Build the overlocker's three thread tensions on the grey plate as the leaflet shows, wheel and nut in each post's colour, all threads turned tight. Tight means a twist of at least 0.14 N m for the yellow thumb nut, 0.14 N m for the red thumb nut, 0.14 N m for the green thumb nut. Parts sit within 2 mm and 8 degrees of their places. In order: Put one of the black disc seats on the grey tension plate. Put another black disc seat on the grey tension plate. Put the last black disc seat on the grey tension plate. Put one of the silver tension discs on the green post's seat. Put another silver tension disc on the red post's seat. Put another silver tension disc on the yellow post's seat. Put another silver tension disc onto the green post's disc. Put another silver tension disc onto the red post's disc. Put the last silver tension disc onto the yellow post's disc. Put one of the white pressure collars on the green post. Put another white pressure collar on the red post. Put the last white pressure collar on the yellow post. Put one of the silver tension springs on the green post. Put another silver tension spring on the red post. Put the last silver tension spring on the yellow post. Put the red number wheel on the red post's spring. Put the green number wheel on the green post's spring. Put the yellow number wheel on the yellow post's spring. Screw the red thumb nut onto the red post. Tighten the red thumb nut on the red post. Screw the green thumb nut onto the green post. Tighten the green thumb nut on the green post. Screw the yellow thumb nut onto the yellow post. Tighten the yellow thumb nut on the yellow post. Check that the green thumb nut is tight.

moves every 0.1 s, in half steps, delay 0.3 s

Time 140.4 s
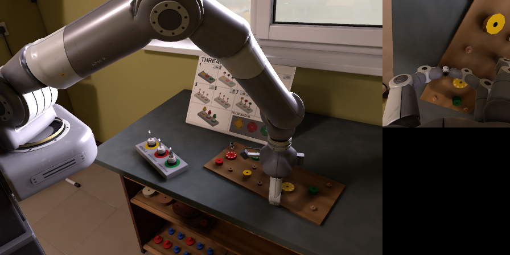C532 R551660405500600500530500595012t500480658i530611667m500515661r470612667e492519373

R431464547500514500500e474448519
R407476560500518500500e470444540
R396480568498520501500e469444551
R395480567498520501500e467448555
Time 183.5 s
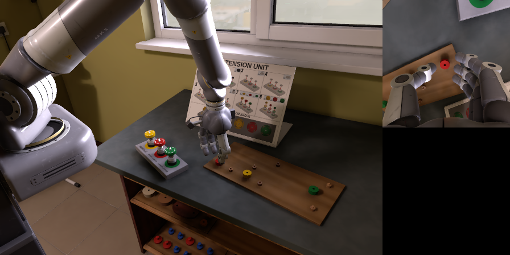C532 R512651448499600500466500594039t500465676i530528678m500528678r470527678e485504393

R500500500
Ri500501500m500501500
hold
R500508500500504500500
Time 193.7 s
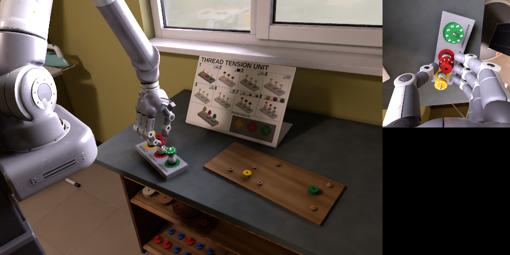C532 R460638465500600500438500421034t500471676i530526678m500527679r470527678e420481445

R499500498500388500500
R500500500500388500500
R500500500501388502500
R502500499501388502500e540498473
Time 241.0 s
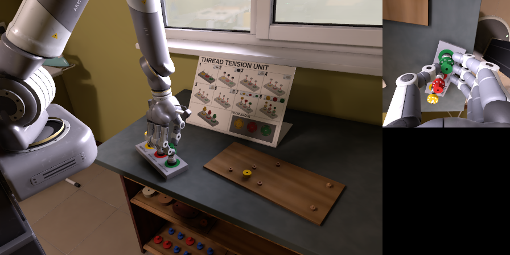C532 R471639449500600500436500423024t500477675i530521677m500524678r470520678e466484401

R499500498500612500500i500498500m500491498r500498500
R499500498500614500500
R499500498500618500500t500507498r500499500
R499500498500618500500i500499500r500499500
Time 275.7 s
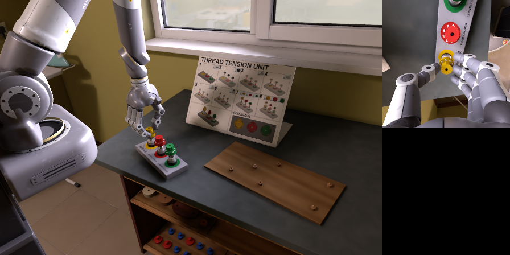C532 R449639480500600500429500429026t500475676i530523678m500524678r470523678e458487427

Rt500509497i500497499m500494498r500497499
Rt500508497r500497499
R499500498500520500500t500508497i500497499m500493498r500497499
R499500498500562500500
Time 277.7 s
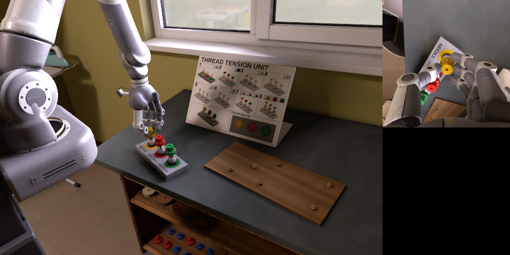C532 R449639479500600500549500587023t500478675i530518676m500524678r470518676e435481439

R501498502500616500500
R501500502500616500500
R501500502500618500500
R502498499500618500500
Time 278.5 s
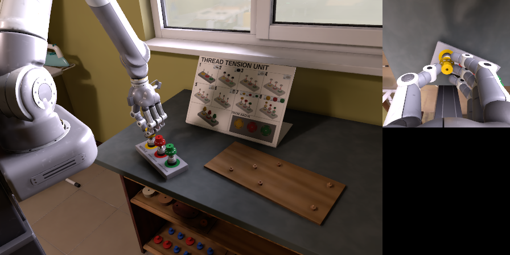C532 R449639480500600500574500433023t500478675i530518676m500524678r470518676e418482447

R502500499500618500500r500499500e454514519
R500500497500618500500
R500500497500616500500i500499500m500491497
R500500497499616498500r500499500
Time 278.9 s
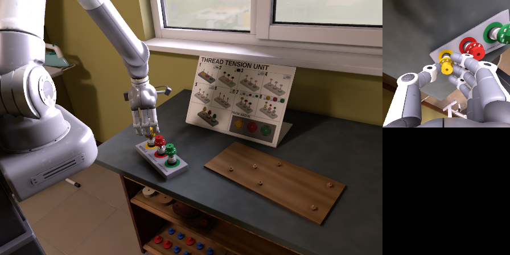C532 R449639480500600500494500400023t500478675i530518676m500524678r470518676e408485452

R499500498499606498500t500505498m500494498
R499500498500568500500t500502500i500501500m500498500
R498498497500530500500t500499500i500502500m500501500r500502500
Rt500498500i500503500m500502500r500503500
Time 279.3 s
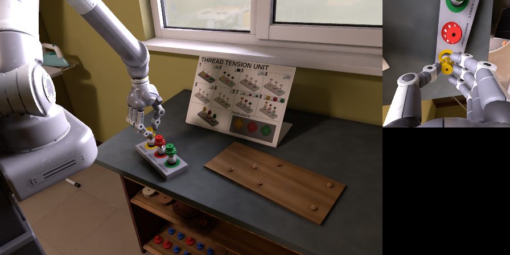C532 R450639480500600500419500442023t500478676i530517676m500524678r470516676e397490457

R497500500t500497499i500504500m500504499r500505500
Rt500496499i500505500m500505500r500505500
Rm500502500
R500500500500490500500t500498500
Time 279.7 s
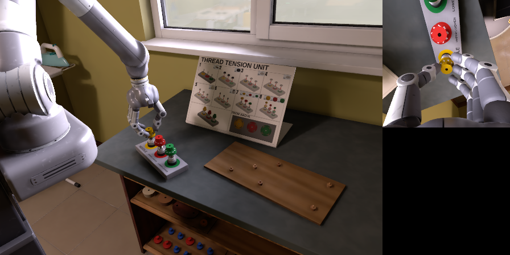C532 R449639480500600500408500462027t500475676i530519676m500525678r470518676e392493459

R500498500500448500500t500498500i500503501m500499500r500503501
R502498499500406500500i500503501r500504501
R502498499500388500500i500503501m500499500e559470475
R500500500500386500500i500502501r500503501
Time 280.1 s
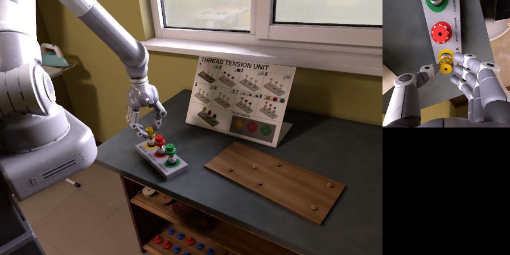C532 R449639480500600500411500454033t500472675i530523676m500528678r470522676e392492458

R500500500500386500500
R500500500498388501500
R500498500498388501500
R500498500501388502500
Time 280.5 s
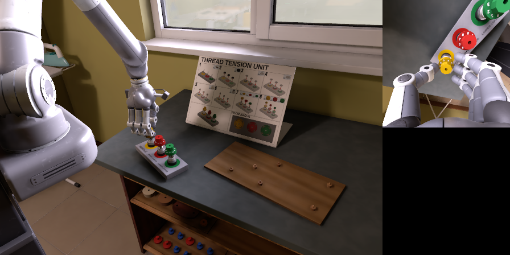C532 R449639480501600500475500403033t500471675i530526678m500527678r470526678e403487454

R500500500501388502500
R500500500500386500500
R500500500500388500500
R500500500500388500500
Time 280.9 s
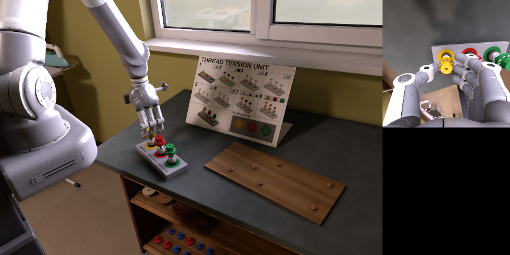C532 R449639480500600500558500418033t500471675i530527678m500527678r470527678e413483449

R502500499500388500500
R500500500500388500500
R500500500498388501500
R499500498498388501500
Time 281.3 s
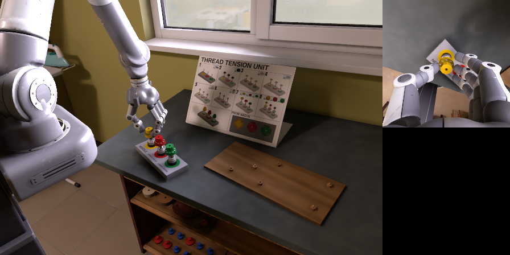C532 R449639480501600500600499491033t500471675i530527678m500527678r470527678e422482445

R500500500501386502500
R502500499501388502500
R502500499500388500500
R500500500500388500500
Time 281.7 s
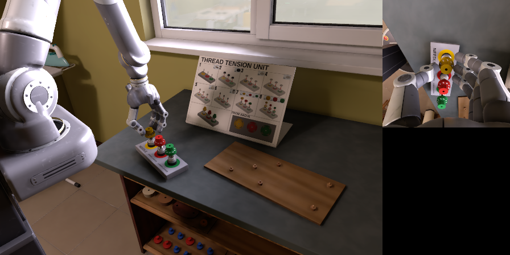C532 R449639480500600500571500571033t500471675i530527678m500527678r470527678e429481442

R499500498500388500500
R500500500500388500500
R500500500500386500500
R500500500500386500500
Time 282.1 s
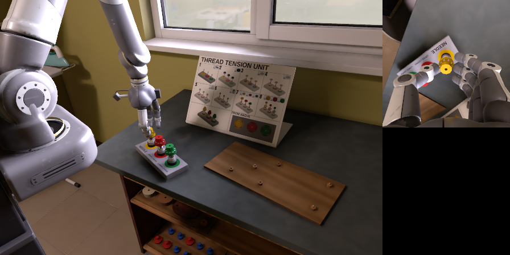C532 R449639480500600500492500600033t500471675i530527678m500527678r470527678e438481437

R500500500500388500500
R500500500500388500500
R500500500500388500500
R500500500500388500500
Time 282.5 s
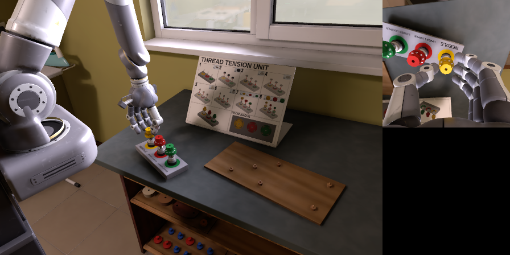C532 R449639480500600500419500558033t500471675i530527678m500527678r470527678e445483433

R502500499500390500500
R500500500500392500500t500503500i500496500m500496500r500496500
R501500502500392500500t500504500i500495500m500495500r500495500
R501502502500396500500i500495500m500495500
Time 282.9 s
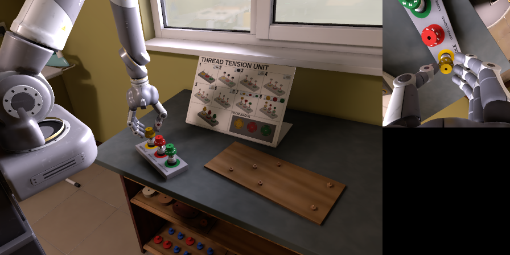C532 R449639480500600500403500476033t500471675i530527678m500527678r470527678e453485429

R501502502500434500500t500504500i500495500m500495500r500495500
R500500500500476500500t500504500i500497500m500499500
Rt500500501i500499500m500498499r500501500
Rt500503499i500499499m500496498r500500499
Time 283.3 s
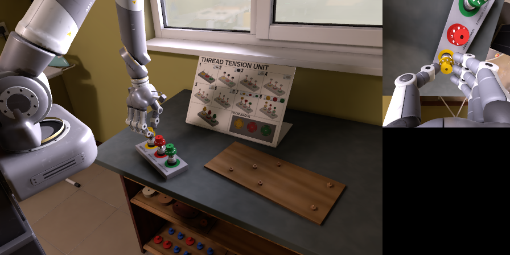C532 R449639480500600500447500415027t500474675i530522678m500524678r470522678e461489425

R502500499500506500500t500507497i500497499m500494498r500498499
R502500499500542500500t500513495i500494498m500491497r500494498
R500500500500584500500t500516494i500493498m500489497r500492498
R499500498500604500500r500494498
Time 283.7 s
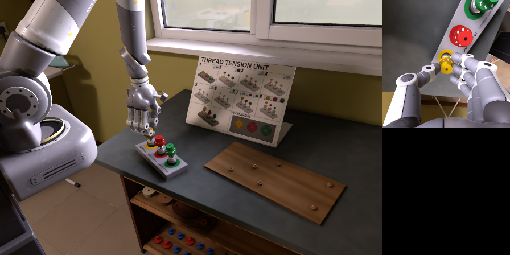C532 R449639480500600500451500413025t500476676i530519678m500524678r470521677e462489425

R500500497500610500500t500515494i500495498m500486496r500495498
R498498497500612500500i500497499r500497499
R498500497500612500500m500485496
R498500497500612500500
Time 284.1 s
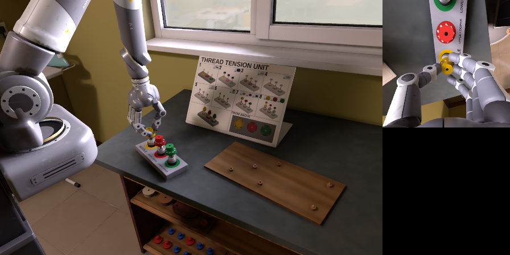C532 R450640480500600500409500458023t500479675i530513676m500524678r470513675e457487427

R496498498500612500500i500499500
R497500500500610500500
R496500501499610498500
R496498501499612498500
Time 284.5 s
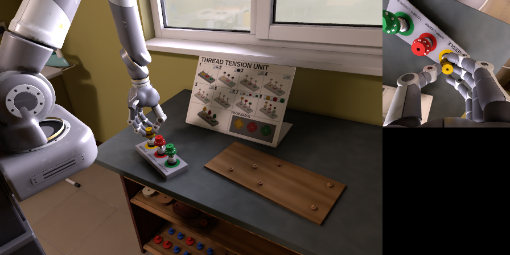C532 R450640479500600500409499541023t500479675i530511675m500524679r470511675e450484431

R497500502500612500500
R497500502500610500500
R497498502500610500500
R498500504500612500500
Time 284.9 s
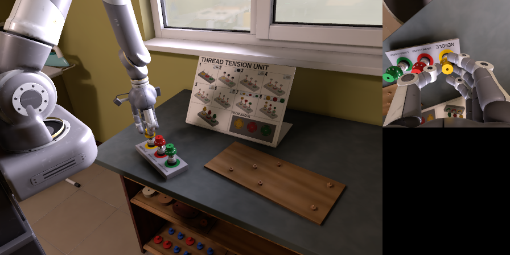C532 R450640479500600500471500596023t500479675i530510675m500524679r470511675e442482435

R498500504500612500500
R500498503500610500500
R501500504500610500500
R501500504500612500500
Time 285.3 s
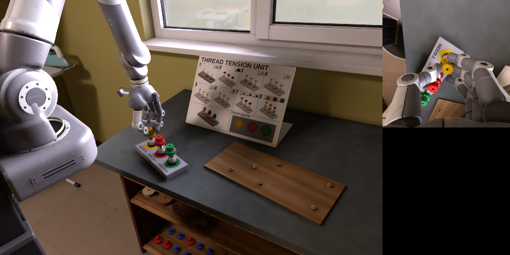C532 R449640479500600500553500585023t500479675i530510675m500524679r470511675e435481439

R502498503500612500500
R502500503500612500500
R502500503500612500500
R503500500500610500500
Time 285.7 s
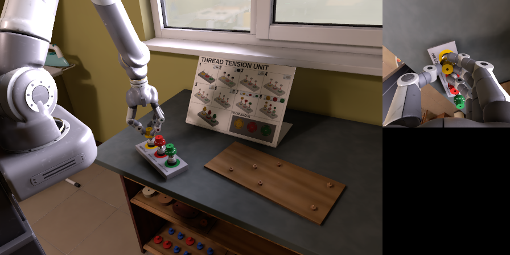C532 R449640479500600500599500517023t500479675i530510675m500524679r470511675e427481443

R503500500500612500500
R504498502500612500500m500485495r500499500
R506498501500612500500t500514495
R504500499500612500500
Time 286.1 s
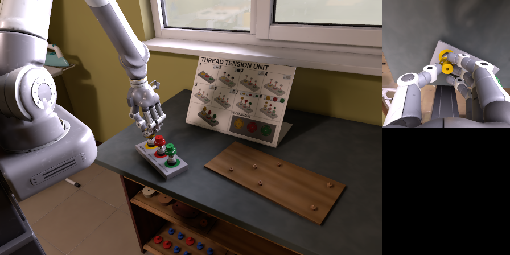C532 R449640480500600500578500437021t500479674i530510675m500523679r470511675e419482447

R503500498500608500500
R503500498500576500500m500484495
hold
R509500496500506500500
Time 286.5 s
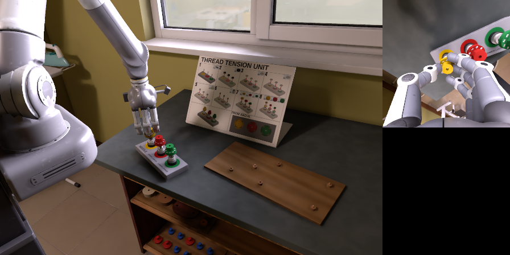C532 R449640480500600500505500400022t500479675i530510675m500524679r470510675e409485451

hold
R502500499
hold
Ri500499500m500483494r500499500
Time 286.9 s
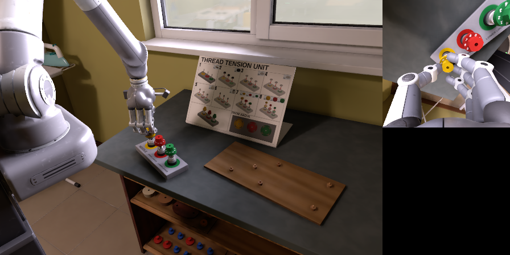C532 R448640481499600500481500402021t500480674i530510675m500524679r470510675e405486453

R503500498
R500500500
hold
R502500499
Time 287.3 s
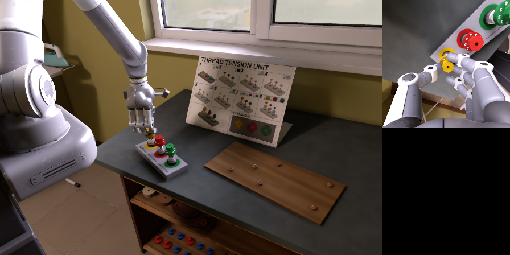C532 R448640481500600500481500402020t500481674i530509675m500524679r470510675e404486453

hold
hold
R500500500
hold
hold
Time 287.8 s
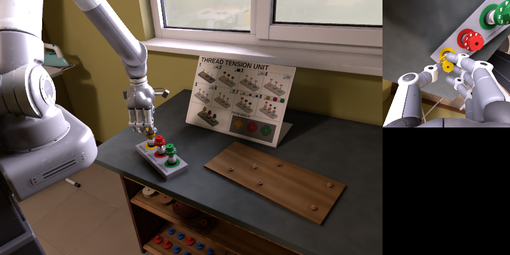C532 R448640481500600500481500402020t500481674i530509675m500524679r470509674e404486453

Rt500512496i500499500m500481494
R503500498t500508497m500488496
R506500495500504500500t500502499i500501500m500497499
R510498493500508500500t500499500m500501500r500501500
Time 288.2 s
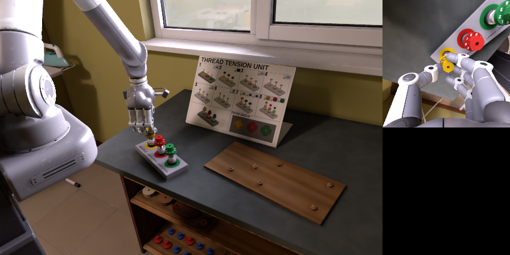C532 R448640481500600500481500402020t500481674i530509675m500524679r470509674e404486453

R510498493500508500500t500498500i500503500m500503500r500503500
R508500494500508500500t500498499i500504500m500504500r500504500
R502500496500508500500t500496500i500509501m500505500r500508501
R499498498499506498500t500492500i500513502m500502499r500512502
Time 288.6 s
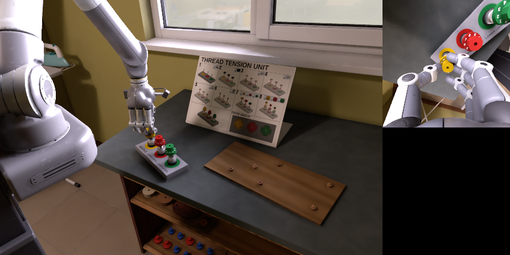C532 R449639481500600500478500402024t500479675i530509675m500525679r470510674e404486453

R500494500t500491501i500513503m500500499r500512503
R500490500t500495501i500509502m500498499r500509502
R500484500t500499501r500506502
R500474500500498500500t500498500i500506501m500502500r500506501
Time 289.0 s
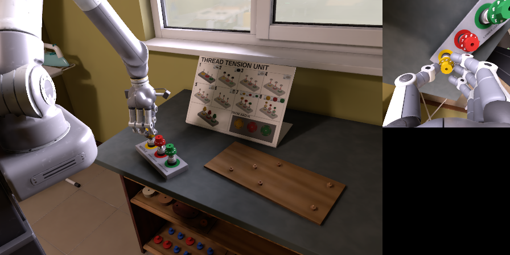C532 R449639480500600500473500404033t500473675i530520676m500529679r470519676e404486454

R500458500501492502500t500498500
R500444500500482500500t500495500i500507500m500505500r500507500
R500430500500472500500t500494500i500507500m500506500r500507500
R500424500500466500500i500505500r500505500
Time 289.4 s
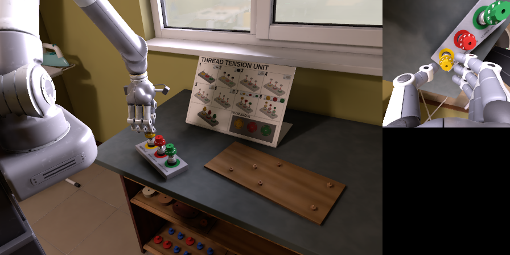C532 R449634480500600500475500403036t500469676i530528678m500529678r470528678e402484451

R502428499500464500500t500494500i500506500m500506500r500505500
R500436500498466501500t500495500r500505500
R500450503497474500500t500494500i500505500m500505500r500505500
R501466502499482498500
